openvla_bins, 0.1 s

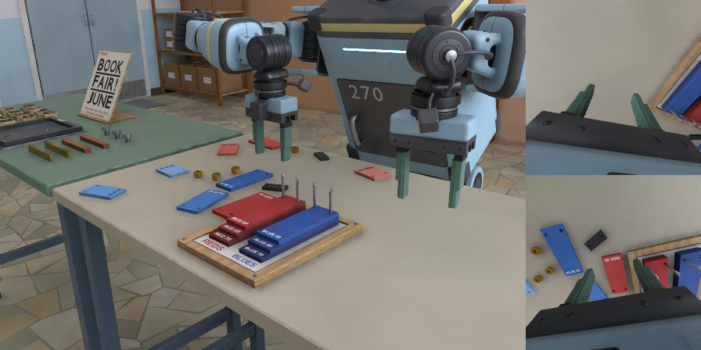R 20 -51 1115, 4 94 33, 68 22 -70, 69. L 247 28 780, 4 94 33, -82 -16 55, 66. Base. Camera 434, -5 -94 -33

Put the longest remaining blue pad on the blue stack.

122 125 146 128 128 128 160 128 128 128 128 128 128 153 128 128 128
